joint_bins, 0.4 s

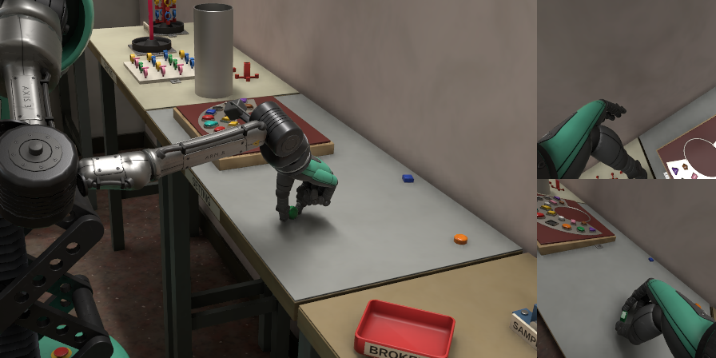R joints -16 61 19 114 82 -58 -11, 429 -347 18, -7 20 -98, 93 38 2, 10, tips 15 27 124, 16 60 126, 7 44 72, -10 40 64, -21 39 57. L joints 104 29 -56 86 60 -103 45, 587 118 371, 0 0 -100, -100 0 0, 96, tips 15 12 123, 21 -106 124, 4 -106 125, -13 -107 122, -28 -104 102. Torso joints 217. Base. Camera -35 -1288 563, 37 83 -42, 92 -39 3

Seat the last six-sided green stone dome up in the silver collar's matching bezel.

110 129 133 164 58 134 160 1 128 128 128 128 128 128 128 128 125 128 129 126 128 129 128 128 128 128 128 128 128 128 255 128 128 128 128 128 128 128 128 128 128 128 128 128 128 128 128 128 128 128
